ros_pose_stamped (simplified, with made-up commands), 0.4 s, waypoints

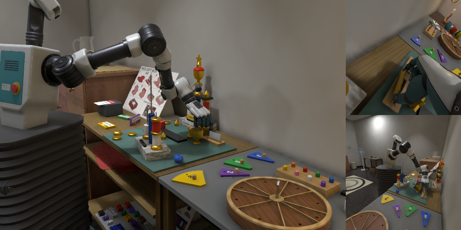R 486 -567 770, 13 -4 -99, -26 -97 0, 42, tips 15 7 125, 15 84 126, 6 44 69, -10 40 61, -21 39 55. Base. Camera -781 -1080 1210, 85 45 -27, 47 -88 0
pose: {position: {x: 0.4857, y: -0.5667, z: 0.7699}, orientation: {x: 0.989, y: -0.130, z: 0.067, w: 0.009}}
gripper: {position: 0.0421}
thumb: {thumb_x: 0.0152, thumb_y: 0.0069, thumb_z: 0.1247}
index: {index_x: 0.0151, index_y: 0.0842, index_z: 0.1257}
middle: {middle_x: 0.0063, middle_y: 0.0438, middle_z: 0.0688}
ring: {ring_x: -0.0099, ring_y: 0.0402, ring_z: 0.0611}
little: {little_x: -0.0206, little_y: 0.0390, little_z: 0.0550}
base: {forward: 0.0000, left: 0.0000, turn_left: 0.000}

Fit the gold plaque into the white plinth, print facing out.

pose: {position: {x: 0.4838, y: -0.5618, z: 0.8011}, orientation: {x: 0.989, y: -0.130, z: 0.067, w: 0.009}}
gripper: {position: 0.0278}
thumb: {thumb_x: 0.0153, thumb_y: 0.0132, thumb_z: 0.1247}
index: {index_x: 0.0152, index_y: 0.0773, index_z: 0.1257}
middle: {middle_x: 0.0063, middle_y: 0.0438, middle_z: 0.0649}
ring: {ring_x: -0.0100, ring_y: 0.0403, ring_z: 0.0590}
little: {little_x: -0.0207, little_y: 0.0400, little_z: 0.0526}
base: {forward: -0.0009, left: -0.0005, turn_left: 0.001}
